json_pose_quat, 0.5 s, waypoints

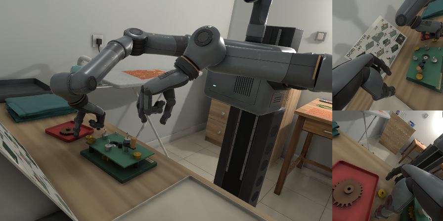R 563 -274 36, 1 -7 -100, -99 -12 0, 56, tips 17 -5 123, 28 91 125, 6 44 75, -13 40 67. L 547 64 207, 0 1 -100, -89 45 0, 17, tips 16 -23 123, 26 -70 125, 6 -43 75, -13 -40 67. Camera 917 500 426, -65 -69 -32, -75 65 13
{"right": {"position": [0.563, -0.274, 0.036], "rotation": [0.025, 0.749, -0.662, 0.027], "gripper": 0.056, "thumb": [0.017, -0.005, 0.123], "index": [0.028, 0.091, 0.125], "middle": [0.006, 0.044, 0.075], "ring": [-0.013, 0.040, 0.067]}, "left": {"position": [0.547, 0.064, 0.207], "rotation": [0.002, -0.524, 0.852, 0.003], "gripper": 0.017, "thumb": [0.016, -0.023, 0.123], "index": [0.026, -0.070, 0.125], "middle": [0.006, -0.043, 0.075], "ring": [-0.013, -0.040, 0.067]}}

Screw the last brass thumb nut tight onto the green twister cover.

{"right": {"position": [0.561, -0.273, 0.032], "rotation": [0.009, 0.749, -0.662, 0.018], "gripper": 0.025, "thumb": [0.017, 0.018, 0.108], "index": [0.027, 0.076, 0.109], "middle": [0.006, 0.043, 0.075]}, "left": {"gripper": 0.018, "thumb": [0.017, -0.023, 0.123], "index": [0.026, -0.069, 0.125]}}
